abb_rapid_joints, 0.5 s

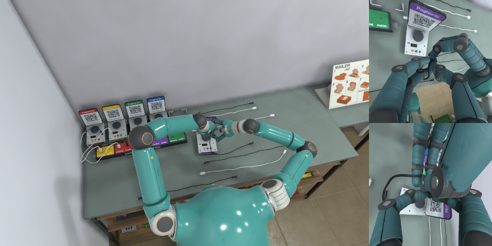R joints 65 73 -30 127 -98 51 -130, 493 -91 245, 45 70 -56, 77 1 64, 6, tips 0 -13 129, 12 10 130, -12 10 131. L joints 155 41 -116 105 -58 37 -10, 468 -82 265, 29 -36 -89, -4 -93 36, 0, tips 0 5 145, 12 -9 147, -12 -1 146. Torso joints 437. Base. Camera -257 201 1388, 58 -12 -80, -21 -98 -1
T_ROB_R: MoveAbsJ [64.8,72.5,-29.9,126.8,-98.0,50.6,-129.8], vmax, fine, tool0;
T_ROB_R: g_MoveTo 5.6;
T_ROB_R: Set_thumb [0.0,-13.0,128.5];
T_ROB_R: Set_index [11.5,9.8,130.4];
T_ROB_R: Set_middle [-11.5,9.7,131.4];
T_ROB_L: MoveAbsJ [154.5,41.1,-116.0,104.7,-58.1,37.5,-10.0], vmax, fine, tool0;
T_ROB_L: g_MoveTo 0.0;
T_ROB_L: Set_thumb [0.0,5.4,144.9];
T_ROB_L: Set_index [11.5,-8.8,146.6];
T_ROB_L: Set_middle [-11.5,-1.1,145.5];
Set_torso [437.1];
Set_base [0.0,0.0,0.0];

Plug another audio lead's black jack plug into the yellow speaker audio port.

T_ROB_R: MoveAbsJ [64.7,72.5,-29.9,126.8,-97.9,50.6,-129.9], vmax, fine, tool0;
T_ROB_R: g_MoveTo 25.1;
T_ROB_R: Set_thumb [0.0,-21.6,129.6];
T_ROB_R: Set_index [11.5,20.0,130.4];
T_ROB_R: Set_middle [-11.5,20.9,130.3];
T_ROB_L: Set_thumb [0.0,-7.6,137.9];
T_ROB_L: Set_index [11.5,3.3,141.5];
T_ROB_L: Set_middle [-11.5,6.8,141.5];
Set_base [0.0,-0.1,0.0];
